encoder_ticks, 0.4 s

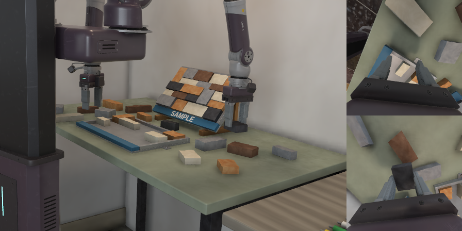R joints 20 77 -14 101 -1 15 -83, 456 -333 90, 0 0 -100, -90 44 0, 48. L joints 9 47 39 100 -1 -6 -90, 343 231 78, 0 0 -100, 99 14 0, 65. Torso joints 905. Base. Camera -817 -956 413, 80 55 -22, 58 -82 5
2276,2924,1887,3203,2039,2223,1099,48,2147,2577,2495,3185,2035,1982,1028,65,905,0,0,2048

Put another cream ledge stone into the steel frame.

2151,2818,1984,3449,2059,1993,1157,35,2290,2573,2506,3162,2072,1999,1282,65,905,0,0,2048
